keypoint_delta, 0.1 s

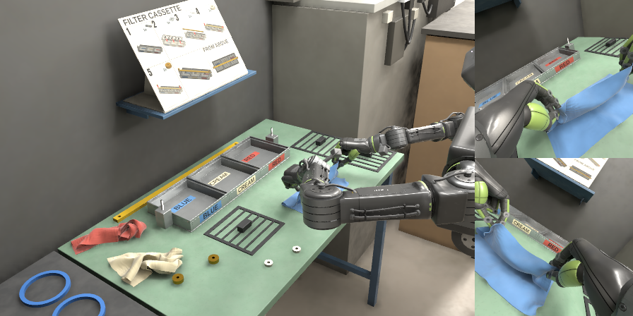R 311 846 1472, -52 85 7, -77 -50 39, 0, tips 15 40 125, 22 49 125, 6 48 125, -10 43 56, -22 42 51. L 171 853 1335, 15 94 32, 59 17 -79, 0, tips 15 -46 121, 24 -56 125, 6 -54 124, -10 -43 56, -22 -42 51. Base. Camera 915, -2 48 88, 100 5 0

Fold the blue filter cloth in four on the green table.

R478476518501501497500501496t504531485i496485493m498487492r500499500l501499501 L480477520496503488500503491t502482491i497512495m499510494r500500501l500500500
